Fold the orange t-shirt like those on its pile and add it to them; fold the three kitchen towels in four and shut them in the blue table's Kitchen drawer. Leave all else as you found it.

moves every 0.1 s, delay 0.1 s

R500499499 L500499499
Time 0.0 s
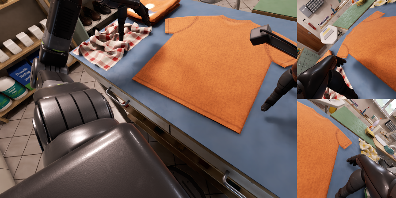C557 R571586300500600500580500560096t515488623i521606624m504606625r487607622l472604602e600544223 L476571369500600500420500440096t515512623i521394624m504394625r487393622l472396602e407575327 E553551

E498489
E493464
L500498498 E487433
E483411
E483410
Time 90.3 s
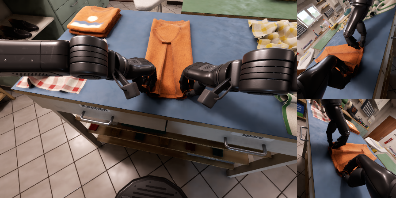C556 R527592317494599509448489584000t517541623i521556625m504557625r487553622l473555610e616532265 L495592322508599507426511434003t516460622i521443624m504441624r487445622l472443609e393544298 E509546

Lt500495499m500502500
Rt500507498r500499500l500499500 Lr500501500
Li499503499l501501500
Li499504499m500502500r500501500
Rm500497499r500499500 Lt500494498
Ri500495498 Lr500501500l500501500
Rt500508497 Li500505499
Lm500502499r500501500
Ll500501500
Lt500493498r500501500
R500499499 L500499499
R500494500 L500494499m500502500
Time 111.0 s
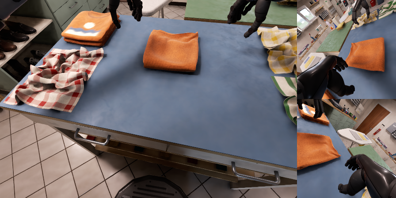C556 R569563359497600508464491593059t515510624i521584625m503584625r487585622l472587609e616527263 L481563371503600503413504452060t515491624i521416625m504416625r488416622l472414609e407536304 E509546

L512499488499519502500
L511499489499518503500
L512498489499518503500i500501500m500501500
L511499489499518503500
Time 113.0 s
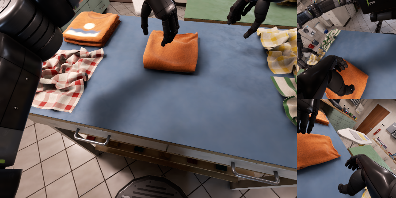C556 R569564359497600508464491593059t515510624i521584625m503584625r487585622l472587609e615528263 L503567352491599510425487565057t515489624i521417625m504417625r488416622l472415609e442537313 E509546

L508503490502518502500t500499500l500501500e519496500
L508503492502517502500
L507503492502517502500
L506505493501517502500
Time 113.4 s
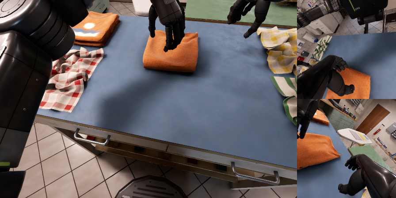C556 R569564359497600508464491593059t515510624i521584625m503584625r487585622l472587609e615528263 L507568349491599514443483581056t515489624i521417625m504417625r488416622l472416609e448535312 E509546

L505505494501517501500
L505506494501517501500
L505506494501517500500
L505507493501516500500e513498499
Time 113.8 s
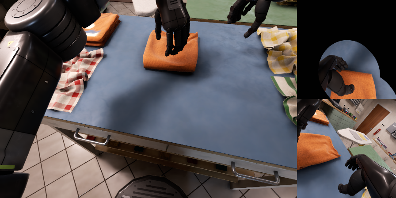C556 R569564359497600508464491593059t515510624i521584625m503584625r487585622l472587609e615528263 L510570347493598517464481591056t515489624i521417625m504417625r488416622l472416609e454536312 E509546

L505507494502516500500e511494498
L505507495502517500500
L504508495501517500500
L503509495501516500500
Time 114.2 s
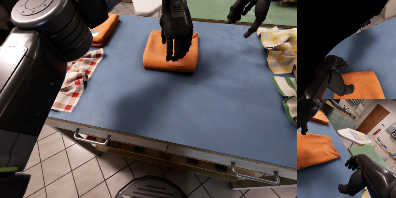C556 R569564359497600508464491593059t515510624i521584625m503584625r487585622l472587609e615528263 L512574345497598520485480597056t515489624i521417625m504417625r488416622l472416609e457535311 E509546

L502509496501516500500e508500498
L500509497502517500500e507496499
L500508498502516500500e506497498
L499509498501511500500e505502500
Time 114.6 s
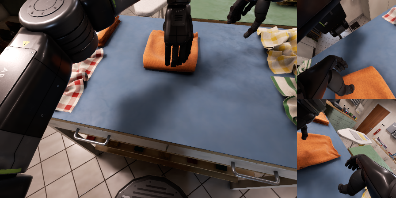C556 R569564359497600508464491593059t515510624i521584625m503584625r487585622l472587609e615528263 L513577344502598522507478597056t515489624i521417625m504417625r488416622l472416609e459535311 E509546

L499509499
L499510500499500500500
L499509501
L499510501499500500500
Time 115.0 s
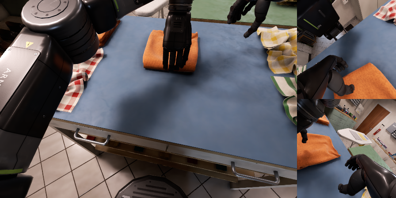C556 R569564359497600508464491593059t515510624i521584625m503584625r487585622l472587609e615528263 L514581344503598522513478597056t515489624i521417625m504417625r488416622l472416609e460537311 E509546

L499509501
L499506500
hold
hold
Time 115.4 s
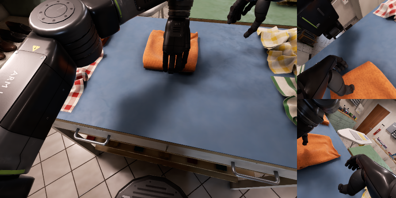C556 R569564359497600508464491593059t515510624i521584625m503584625r487585622l472587609e615527263 L514585345503598521514479597056t515489624i521417625m504417625r488416622l472416609e460539311 E509546

hold
hold
hold
L498500500
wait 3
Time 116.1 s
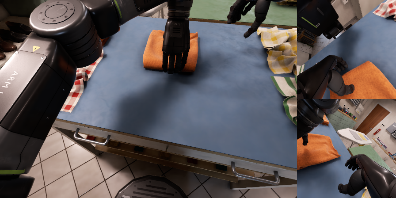C556 R569564359497600508464491593059t515510624i521584625m503584625r487585622l472587609e615527263 L514585345503598521514479597056t515489624i521417625m504417625r488416622l472416609e460539311 E509546

L498501499
L498503499499500500500
L498505499
L499505498
L499504498
